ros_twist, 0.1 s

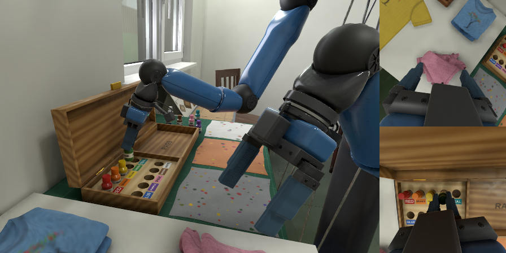R 628 -183 100, 32 -12 -94, -35 -94 0, 19. L 501 260 195, 52 0 -85, -1 -100 0, 94. Base. Camera 670 500 391, -30 -90 -33, -95 31 4

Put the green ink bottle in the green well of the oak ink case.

right_twist: {linear: {x: -0.005, y: 0.001, z: -0.046}, angular: {x: 0.00, y: 0.00, z: 0.00}}
right_gripper: {position: 0.014}
left_twist: {linear: {x: 0.000, y: 0.000, z: 0.000}, angular: {x: 0.00, y: 0.00, z: 0.00}}
left_gripper: {position: 0.094}
cmd_vel: {linear: {x: 0.000, y: 0.000}, angular: {z: 0.00}}
